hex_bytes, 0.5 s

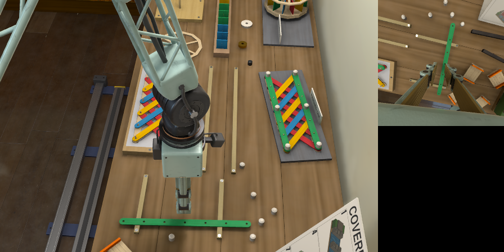R -17 993 697, 0 100 2, 1 2 -100, 28. Camera 1079, 0 73 69, 100 0 0

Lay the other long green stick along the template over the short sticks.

8098A09047F17FF86FD7D
